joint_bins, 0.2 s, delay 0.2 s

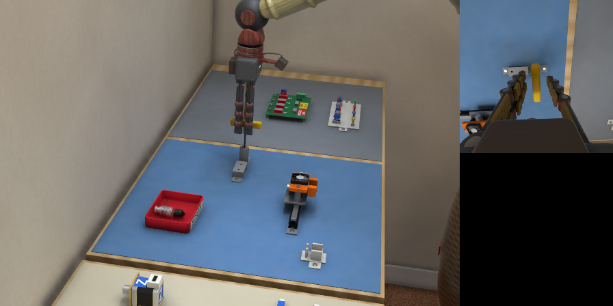R joints -8 27 21 69 0 62 -6, 714 92 116, 1 0 -100, 24 -97 1, 44. Torso joints 136. Camera 54 1682 844, 36 -83 -43, -91 -42 4

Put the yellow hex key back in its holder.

128 125 126 128 129 133 127 84 128
